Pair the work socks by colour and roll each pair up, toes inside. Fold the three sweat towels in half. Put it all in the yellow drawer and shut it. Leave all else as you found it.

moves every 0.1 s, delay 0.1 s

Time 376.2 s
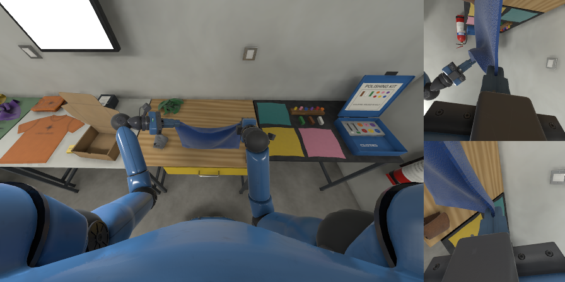C556 R540629362501557582500418557004e553652260 L464629363589535528476484596003e436645280 E500556

hold
hold
hold
hold
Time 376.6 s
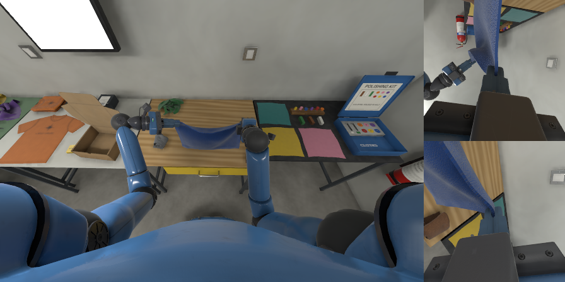C556 R540629362501557582500418557004e553652260 L464629363589535528476484596003e436645280 E500556

hold
hold
hold
hold
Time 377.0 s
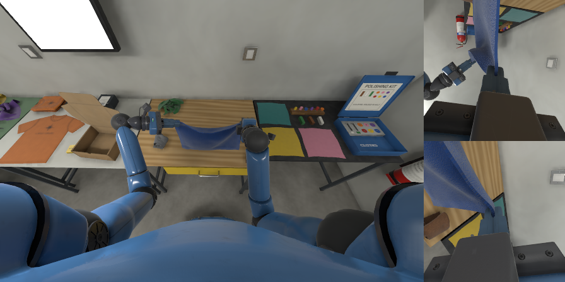C556 R540629362501557582500418557004e553652260 L464629363589535528476484596003e436645280 E500556

hold
hold
hold
hold
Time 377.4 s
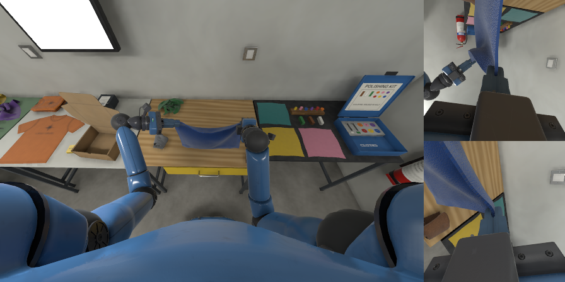C556 R540629362501557582500418557004e553652260 L464629363589535528476484596003e436645280 E500556

hold
hold
hold
hold
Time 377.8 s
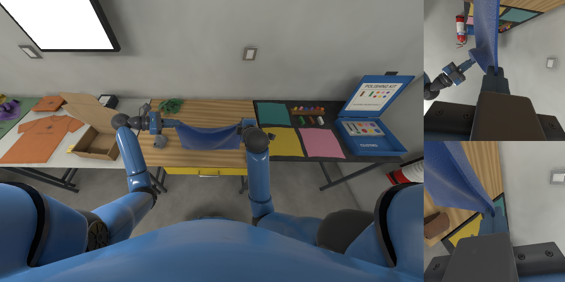C556 R540629362501557582500418557004e553652260 L464629363589535528476484596003e436645280 E500556

hold
hold
hold
hold
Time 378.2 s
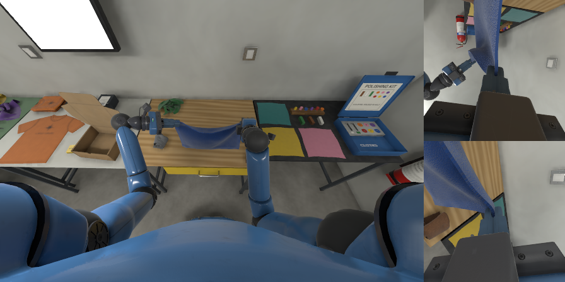C556 R540629362501557582500418557004e553652260 L464629363589535528476484596003e436645280 E500556

hold
hold
hold
hold
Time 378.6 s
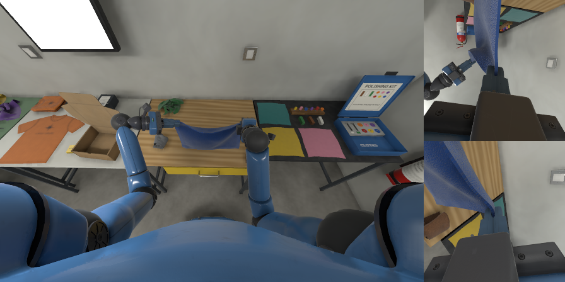C556 R540629362501557582500418557004e553652260 L464629363589535528476484596003e436645280 E500556

hold
hold
hold
hold
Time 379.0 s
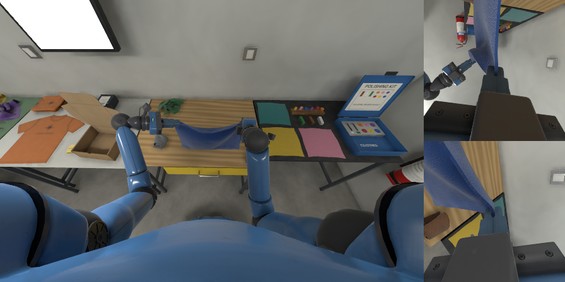C556 R540629362501557582500418557004e553652260 L464629363589535528476484596003e436645280 E500556

hold
hold
hold
hold
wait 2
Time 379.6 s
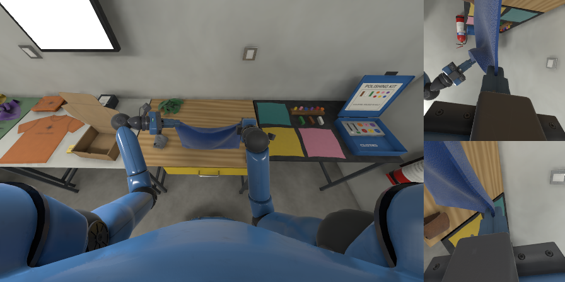C556 R540629362501557582500418557004e553652260 L464629363589535528476484596003e436645280 E500556

hold
hold
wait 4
R501505494499500500500 L500504494
R503512487 L500509487500501501500
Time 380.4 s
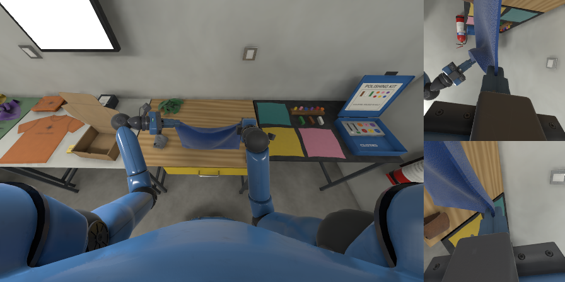C556 R540629362502558582500418558004e553652260 L464629363589535528476484596003e436646280 E500556

R504518481498500500500 L499514481501502501500
R505522478497500500500 L499517478501502502500
R504523480496500500500 L500519480501502502500
R504523484496500500500 L500519484501503502500
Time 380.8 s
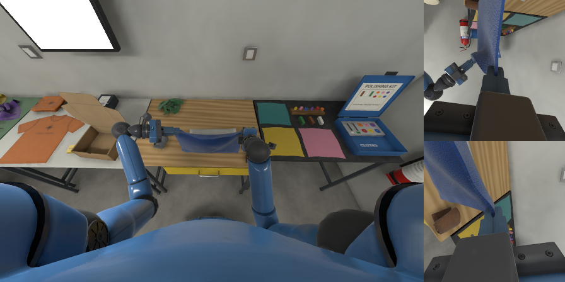C556 R542638354501561579500421561004e556653250 L464636355589537527479482596003e438648273 E500556

R502523491497501500500 L499520490
R501523495497501500500 L499520495500502502500
R501522499497500500500 L500520499501502502500
R501520502497500500500 L500520502502501502500
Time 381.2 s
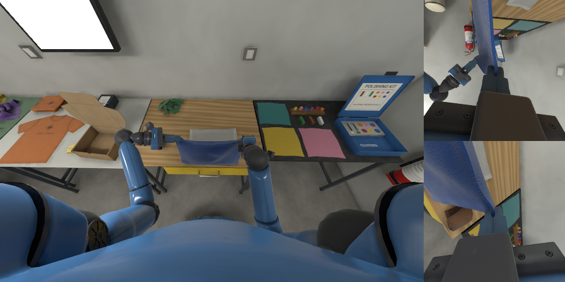C556 R543648350502565576501424565004e558653241 L464645351589538524482480596003e440650268 E500556

R500519504497500500500 L500520504502501502500
R500518506498500500500 L500518506502501502500
R500516511498500500500 L500516512502501503500
R500514516497500500500 L500515518502501504500
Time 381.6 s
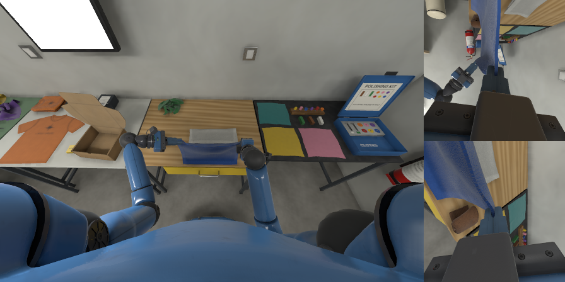C556 R543657354502568574501426568004e558653241 L464654354588540524485477596003e440650268 E500556

R501514521496500500500 L500514523503502505500
R501514524497500500500 L499514526503502505500
R500513525498500500500 L500515527503501505500
R500514525 L500515526504500505500
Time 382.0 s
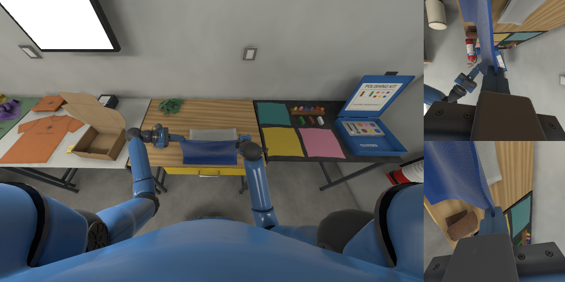C556 R543663362502571571501429571004e556653247 L464660364586545523489472596003e439648274 E500556

R501515525499500500500 L500515526504501505500
R501515524 L500516526504501505500
R501516524 L499517527504500506500
R500517525 L499517526505501506500
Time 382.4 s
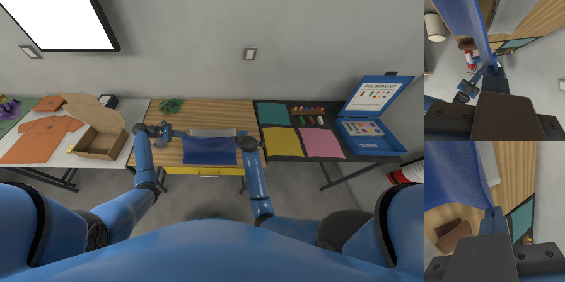C556 R543670374502572570501430572004e555653257 L464667376583550525493466594003e438644284 E500556

R500517525 L500517526505502506500
R501518524 L500518525505502506500
R501519522 L500519522506502506500
R500519521 L499520519506502506500
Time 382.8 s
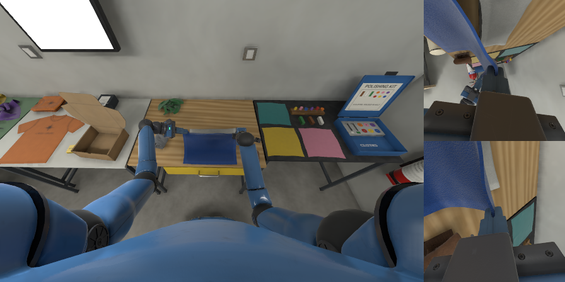C556 R544678385502572570501430572004e554651265 L464676387580555526499459591003e437639293 E500556

R500520518501500500500 L499520516506502506500
R500519515502500500500 L500519513507503506500
R501515510502500500500 L500515509506503505500
R501511506502500500500 L499510505504502503500
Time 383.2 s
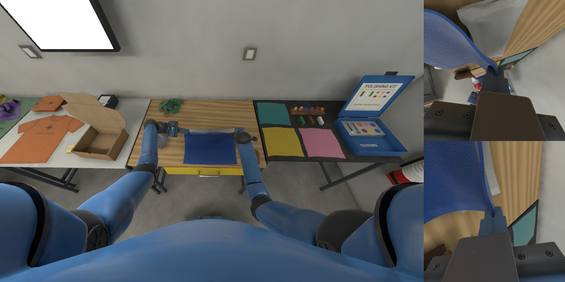C556 R544687392502571571501429571004e553649271 L464685394576559528506450587003e437634300 E500556

L499505502
R500500500 L500501500
hold
hold
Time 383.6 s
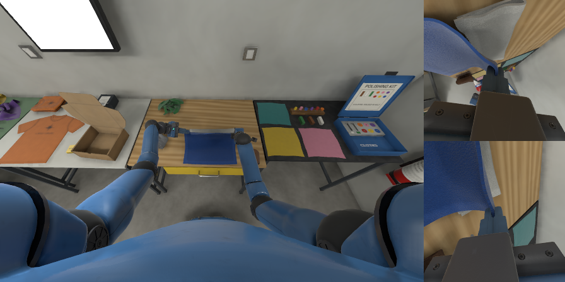C556 R544689394502570572501428570004e553649272 L464687395575559529508449585003e437633302 E500556

hold
hold
L500499501
hold
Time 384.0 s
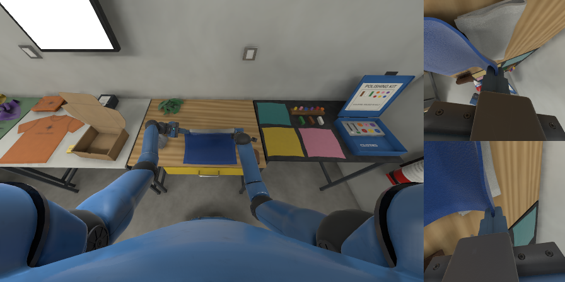C556 R544689394502570572501428570004e553649272 L464687395575559529508449585003e437633302 E500556

L500499500501500501500
hold
hold
hold
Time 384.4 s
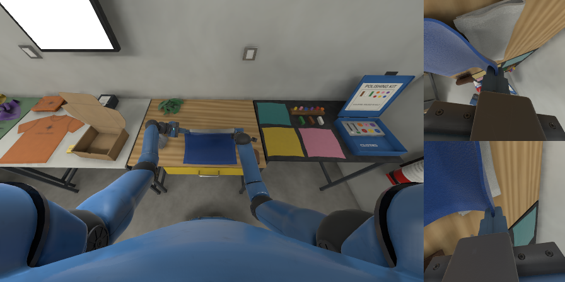C556 R544689394502570572501428570004e553649272 L464687395575560529508448585003e437633302 E500556

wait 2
R500500497 L499500497502502500500
R500500494 L499500493503504501500
R499500490501500500500 L500500488505507502500
R499500488502500500500 L500501485507510503500
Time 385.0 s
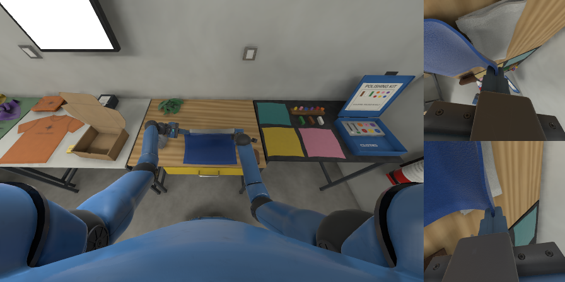C556 R544689391501569572501428569004e553650269 L464687392576559527514444582003e437634300 E500556

R499501487 L499502484507510503500
R499502487501500500500 L499502485507510503500
R499503487501500500500 L500503484507510503500
R499503487501500500500 L500503484508511503500
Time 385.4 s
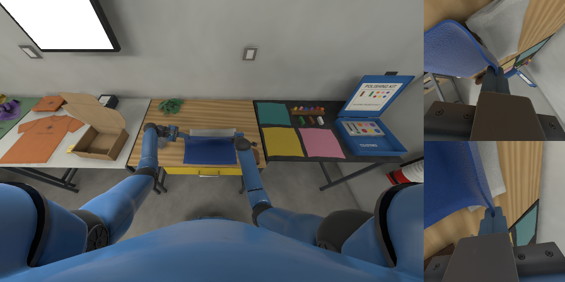C556 R543690386502568573501427568004e554651263 L464688385577560522529437572003e437637296 E500556

R499503487502500500500 L500504485508511503500
R499503487 L500504485507510502500
R500504488501500500500 L500505485507510502500
R500505488502500500500 L500506484508510502500
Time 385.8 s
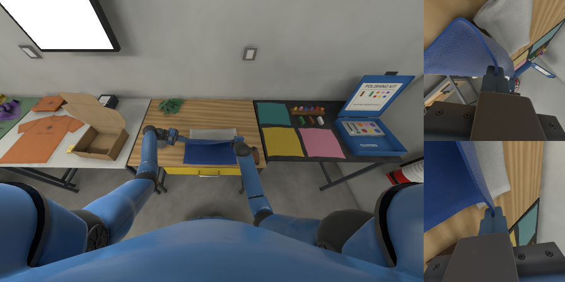C556 R543691381502567575501425567004e554652259 L464690379578561517540431560003e437639293 E500556

R500506488 L499506485508510502500
R500507487501500500500 L500507485507510502500
R500507487502500500500 L500508485507511502500
R500508488502500500500 L500509485508511502500
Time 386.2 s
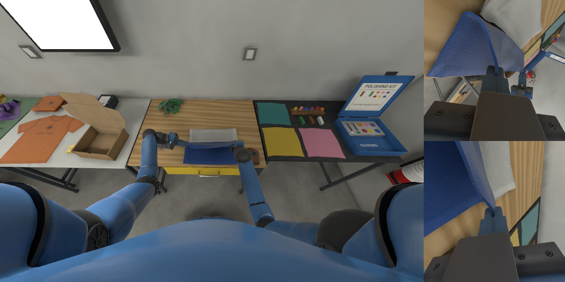C556 R543695374502564577501423564004e556653251 L464693372578561511552426543003e438641289 E500556

R500508488502500500500 L500509485508510502500
R500509488 L500509485508510502500
R500510487501500500500 L500510486507510502500
R499510487502500500500 L500512486507510501500
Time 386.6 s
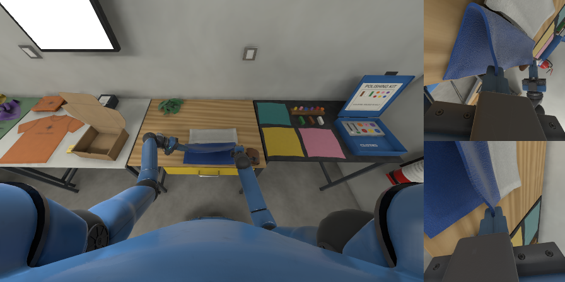C556 R543698370502563578501422563004e556653247 L464697366578562508559424527003e438643287 E500556

R499511487502500500500 L500513486508510501500
R500511489502500500500 L499513487508510502500
R500510491 L499510490506508502500
R500507493501500500500 L500507492503506501500
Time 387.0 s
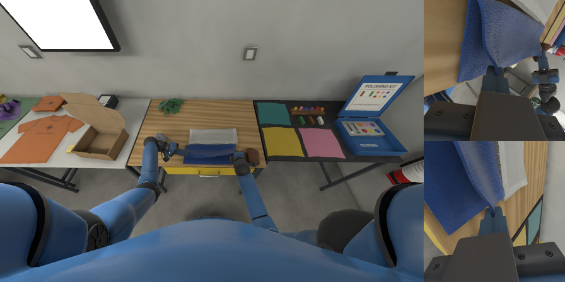C556 R543703364502561579501421561004e557653241 L463703360577563503563423509003e438644285 E500556

L500504496502503500500
R500501499
hold
hold
hold
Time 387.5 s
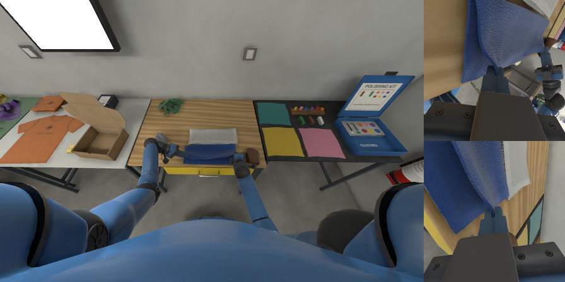C556 R542705363502560580501420560004e558653240 L463704359577563502563423505003e438644284 E500556

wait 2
R499502498 L500502498
R499504496 L500504496500501500500
R499506493 L499507495501502500500
R499508491 L498509494502503500500
R499509490 L498510493501503500500
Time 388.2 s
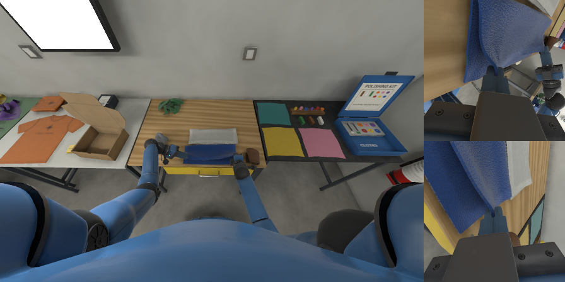C556 R542706361502560580501420560004e558653239 L463706358577563501563423504003e438644284 E500556

R499508491 L499510493501502500500
R499507493 L499508495501502501500
R499505495500500500508 L499505497501502501510
R499501498 L501501498500501500509
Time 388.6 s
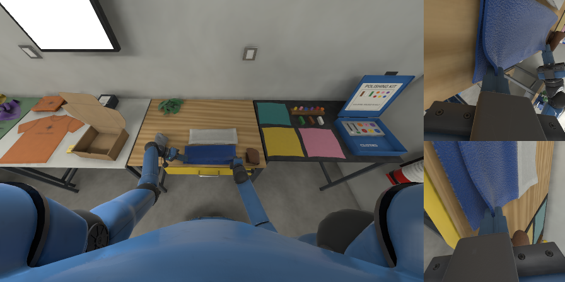C556 R542710358502560580501420560004e559653236 L463710355577563499564423500003e438644284 E500556

R500498501500500500514 L502498499500500500515
R500496502 L502497500
R500497502500500500506 L502497500500500500511
R500497502 L502497500
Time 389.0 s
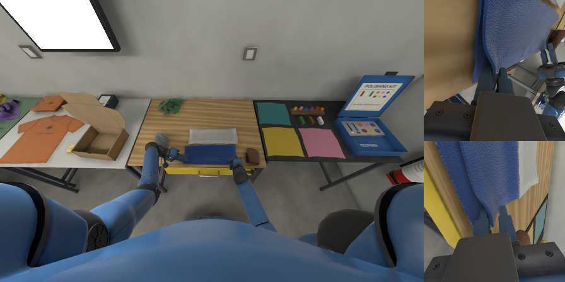C556 R541710358502560580501420560023e559653236 L463710355577564499564423499012e438645283 E500556

R500497502 L502497500
hold
hold
hold
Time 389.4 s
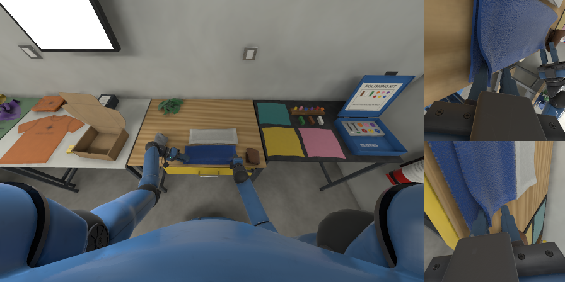C556 R541709358502560580501420560024e559653237 L464709355577564499564423499024e439645283 E500556

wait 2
R500500498 L498500500
R500500495 L495500500
R500499491 L491499500
R500497488 L489498499
R500497486 L488497499
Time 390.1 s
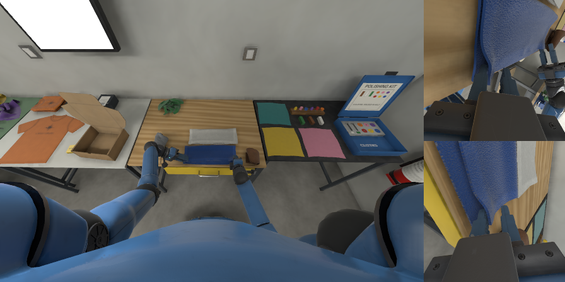C556 R541709356502560580501420560024e559653234 L462709355577564499564423499024e438644283 E500556

R500496486 L487496500
R500494485 L486493500
R500491486500500500505 L485490500500500500505
R500487490499503500500 L486487501500497502500
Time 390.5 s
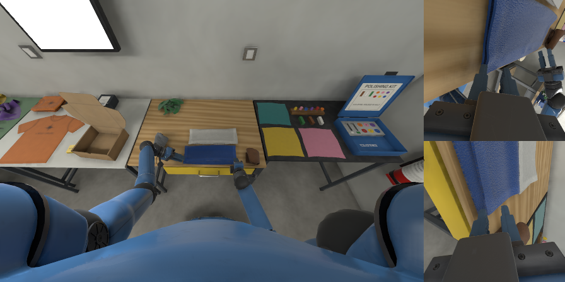C556 R541707350502560580501420560024e561652229 L456707355577564499564423499024e436644284 E500556

R501483496498506500511 L489483501500495503511
R502478500497507500500 L491478501500493504500
R502474502497507501513 L492475501500493505514
R501477502498506500500 L494478501500494504500
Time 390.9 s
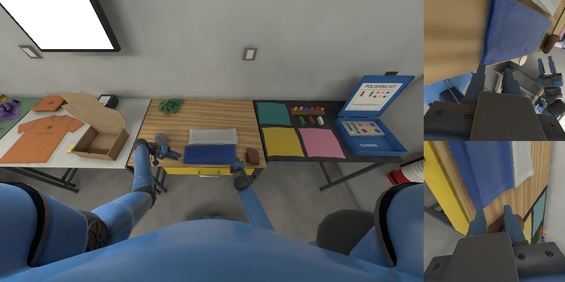C556 R542699347507563578505422562035e563651227 L450699355574567504567426504035e436646280 E500556

R500483502499504500500 L497483501499496502500
R500490502499502500500 L499491500499498501500
hold
hold
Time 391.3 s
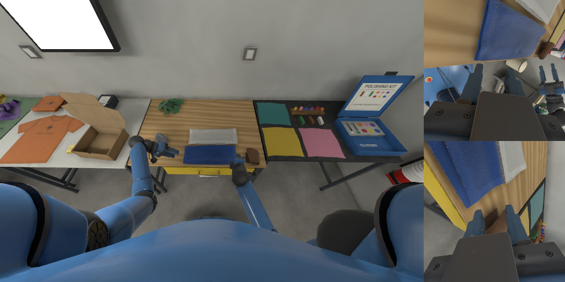C556 R542692348512565575509424564038e563652229 L449692355571570509570429509038e437647276 E500556

hold
L500499500
hold
R500499499501501502500 L500499500501500501500
R499497499501501505500 L499499501502499503500
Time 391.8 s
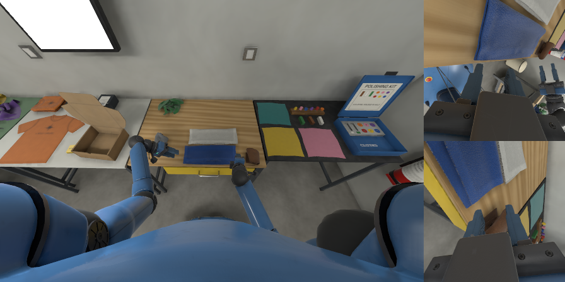C556 R542692348512565575510424564038e563652229 L449692356571570509570429509038e437647276 E500556

R497494500501500509500 L498498502502499505500
R496492500501500513500 L497497502502499507500
R496491500501501515500 L496496502503498509500
R495490500501501516500 L496496503504498509500
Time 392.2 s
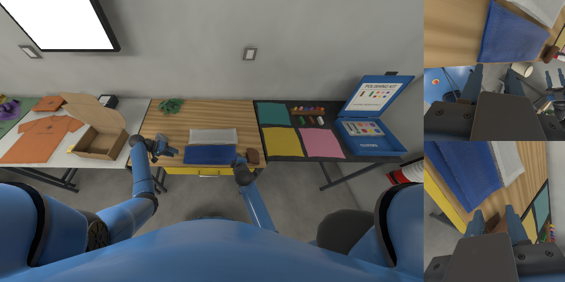C556 R541689348502564576523425562038e562651227 L447691356564576512576435508038e438648275 E500556

R495490499501500516500 L496496503504498509500
R495490499502500516500 L496496503503498509500
R495490500502501516500 L496496503503498509500
R495489500501501516500 L496496503503498509500
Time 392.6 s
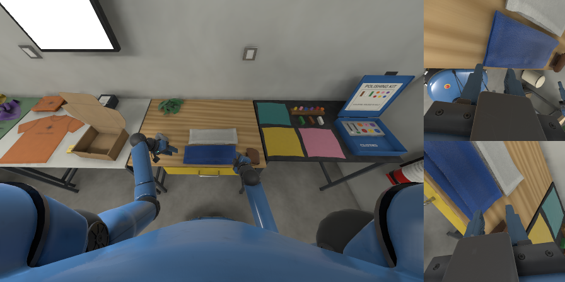C556 R538684348486561578543433560038e561651224 L445689358551584519585447507038e440649271 E500556

R496489500501501516500 L496496503503498509500
R496489500502501516500 L496496503503498509500
R496489500502501516500 L496495503504498509500
R496489499502500516500 L496495502504498509500
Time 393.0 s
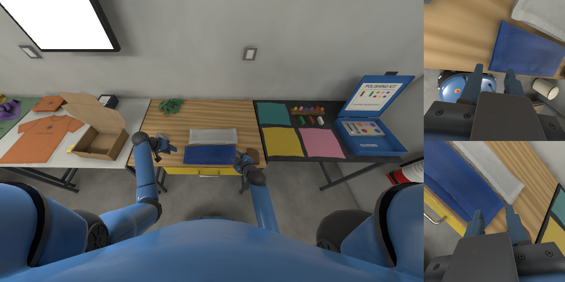C556 R536680348474555580558443558038e559650222 L444687359539589524590458507038e442650270 E500556

R496488499502500516500 L495495502503498509503
R496488500501501516500 L496495503503499509500
R495489500501501516500 L496495503503499509500
R495489500501500516500 L495496503503498509500
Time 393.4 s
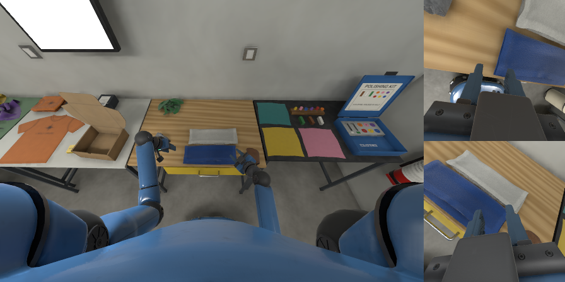C556 R534674348462544581572460556038e557650220 L442685361525592531596472508038e444651267 E500556

R496489500502500515500 L496495503503498509500
R497488500502501516500 L496495503504498509500
R497488499501501516500 L496495502504498509500
R496489499501501516500 L496495502503498509500
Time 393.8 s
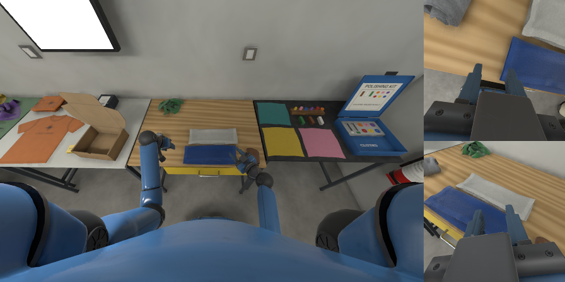C556 R533669348454533583580475554038e555650220 L440683362512593536598483509041e445651265 E500556

R496489499502501516500 L496494503503498509500
R497488500502500516500 L495494503503498509500
R498489500501500513500 L496495503503499508500
R498492500501500510500 L497497502502499506500
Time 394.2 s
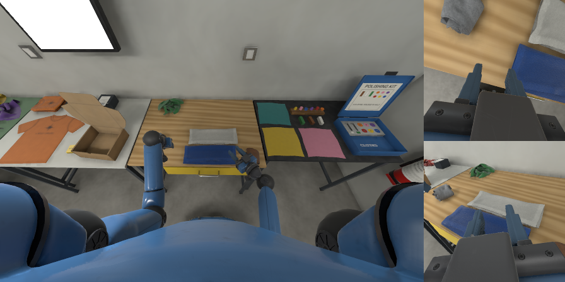C556 R531664348449519584584494553038e554650219 L438681363498592540599497512041e447651264 E500556

R499495500501500506500 L498498501501499503500
hold
R499499500500500501500
hold
